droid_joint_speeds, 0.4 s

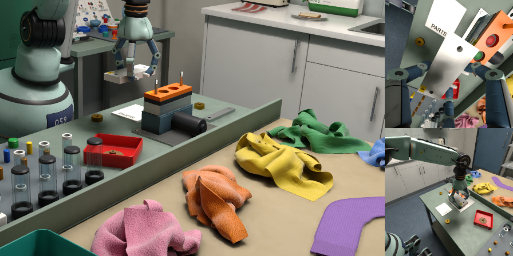R joints 28 16 83 5 71 -19, 449 -233 165, 0 -1 -100, 98 -19 0, 66, tips 0 -46 147, 33 21 146, -33 20 146. Torso joints 148. Base. Camera 1167 -1484 570, -37 86 -36, 91 42 6

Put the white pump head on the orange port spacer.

[-0.32, 0.23, -0.61, -0.07, 0.35, 0.36, 0.64, 0.000, 0.000, 0.000, 0.004, -0.001, 0.000, -0.006, 0.000, 0.000, 0.000, 0.000, 0.000, 0.000]
